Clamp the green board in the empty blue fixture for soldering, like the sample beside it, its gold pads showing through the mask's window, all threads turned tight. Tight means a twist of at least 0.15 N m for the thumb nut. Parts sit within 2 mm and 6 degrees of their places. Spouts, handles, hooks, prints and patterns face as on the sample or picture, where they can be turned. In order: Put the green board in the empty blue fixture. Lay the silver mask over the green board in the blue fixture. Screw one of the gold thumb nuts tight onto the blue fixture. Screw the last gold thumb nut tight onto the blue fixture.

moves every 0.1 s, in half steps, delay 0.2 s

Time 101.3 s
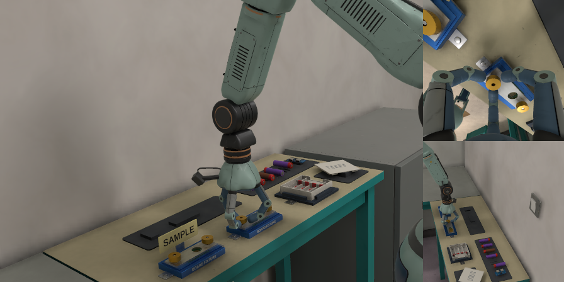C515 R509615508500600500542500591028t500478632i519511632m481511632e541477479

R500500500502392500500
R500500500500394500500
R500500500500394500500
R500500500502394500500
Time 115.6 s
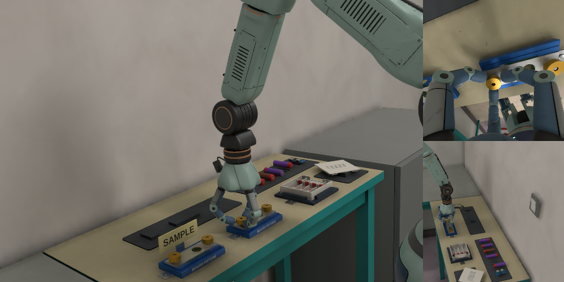C515 R509616508500600500600500510027t500479632i519511632m482511633e541477479

R500500500502394500500t500499501
R500500500500394500500
R500500500500392500500
R500500500500392500500i501500500
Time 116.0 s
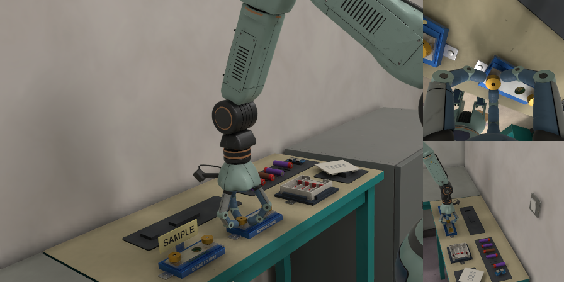C515 R509616508500600500569500573028t500478632i519511633m481511633e541477479

R500500500500394500500
R500500500502394500500
R500500500502394500500
R500500500500392500500
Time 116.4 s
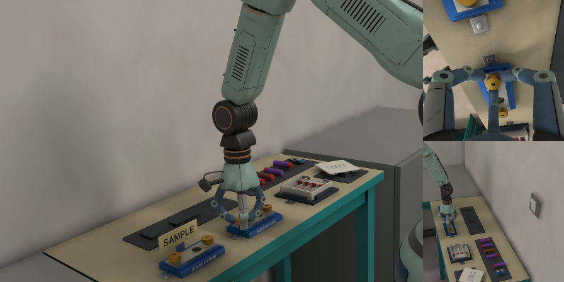C515 R509616508500600500494500600029t500477633i519511633m481511633e541477479

R500500500500394500500
R500500500502392500500
R500500500502394500500
R500500500500392500500
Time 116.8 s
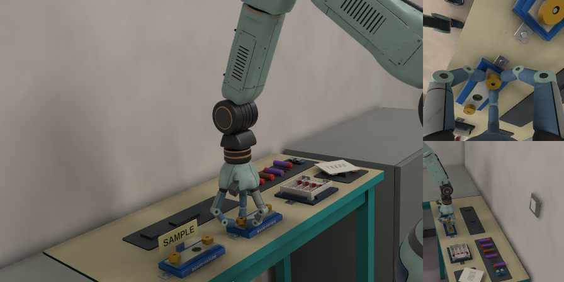C515 R509616508500600500423500564029t500477633i520511633m481511633e541477479

R500500500500392500500
R500500500502392500500
R500500500502392500500
R500500500502392500500
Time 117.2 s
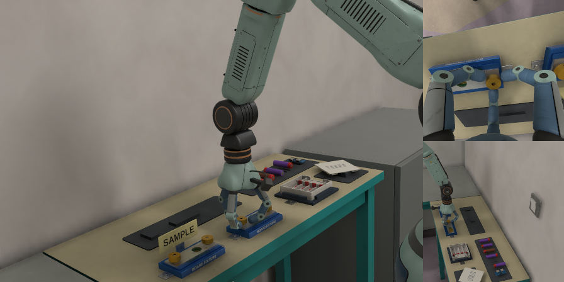C515 R509616508499600500403499478029t500477633i520511633m481511633e541477479

R500500500502394500500
R500500500500394500500
R500500500500394500500
R500500500502392500500
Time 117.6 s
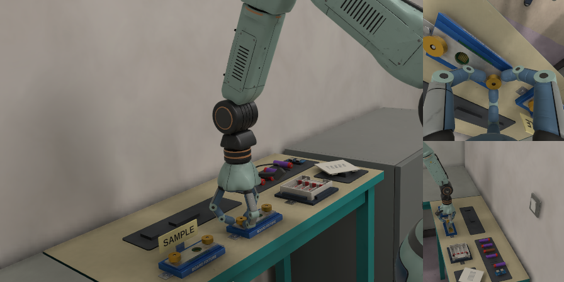C515 R509616508500600500450500413029t500477633i520511633m481511633e541477479

R500500500502396500500
R500500500502412500500
R502500500500430500500
R500500500500460500500
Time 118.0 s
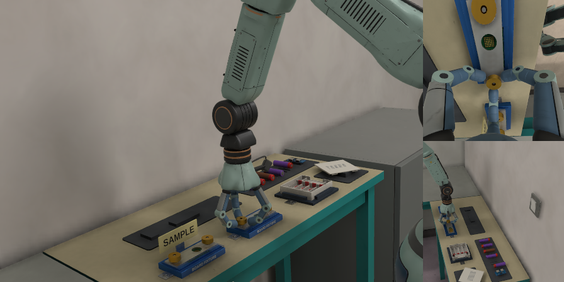C515 R509616508500600500528500404029t500477633i520511633m481511633e541477479

R500500500
hold
hold
R500500500500506500500t500506500i495498500m504497500
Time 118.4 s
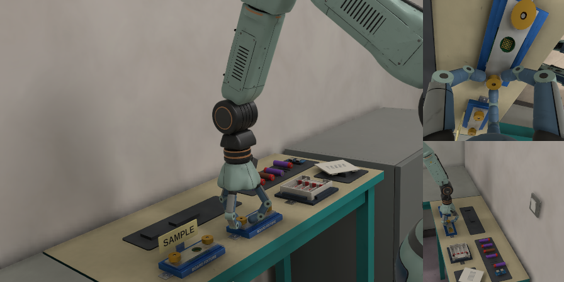C515 R509616508500600500558500418029t500477633i520511633m481511633e541477479

R500500500500516500500
R500500500500540500500i495498500m505497500
R500500500500568500500t500499499i499500499m501500499
R500500500498588500500t500501498i497498497m504498497
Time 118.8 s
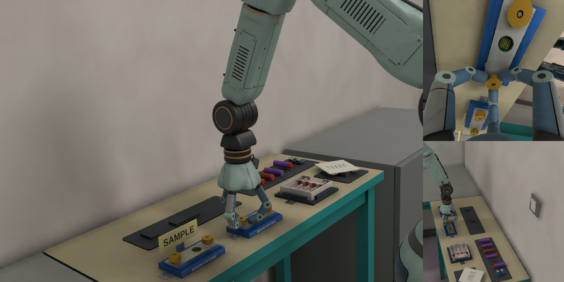C515 R509616508500600500553500415022t500481633i517510633m483510633e541477479

R500500500498600500500t500503497i495497496m505497496
R500500500500606500500m505496496
R500498500500608500500t500504497i494497496m505496496
R500498500498608500500t500504498
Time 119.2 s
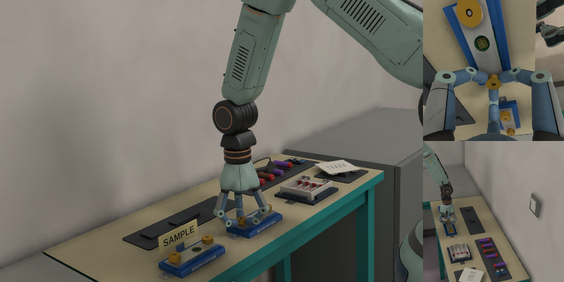C515 R509616508500600500493500400020t500482632i516508632m485509632e541477479

R500498500498606500500
R500498500500606500500
R500498500500606500500
R500498500498606500500
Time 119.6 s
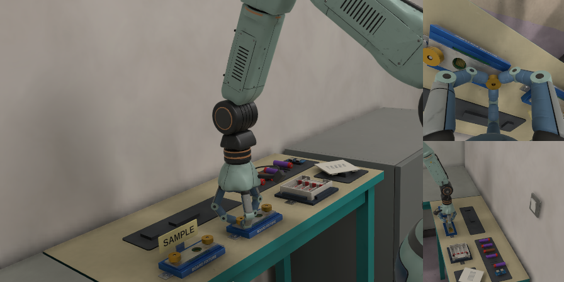C515 R509616508500600500422500437019t500482632i515508632m485509632e541477479

R500498500498608500500
R500498500500606500500
R500498500500608500500
R500498500498608500500
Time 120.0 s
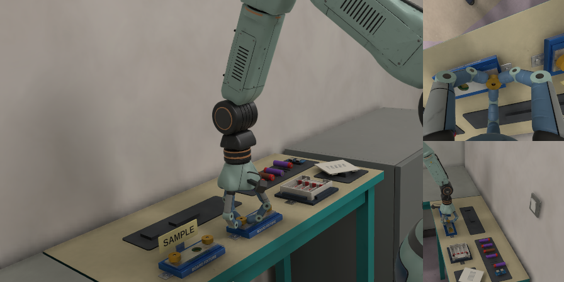C515 R509616508500600500401500513019t500482632i515508632m485509632e540477479

R500498500498606500500
R500498500500608500500
R500498500500608500500
R500498500500608500500
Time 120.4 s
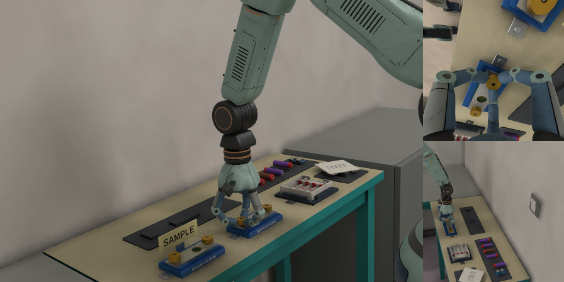C515 R509616508500600500434500575019t500482632i515508632m485509632e540477479

R500498500500606500500
R500498500500606502500
R500498500500608502500
R500498500498608500500
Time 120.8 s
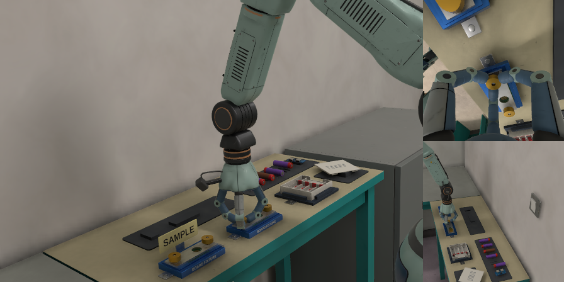C515 R509616508500600500519500598019t500482632i515508632m485509632e540477479

R500498500498606500500
R500498500500608500500
R500498500500608500500i495497497m504496497
R500498500500606500500
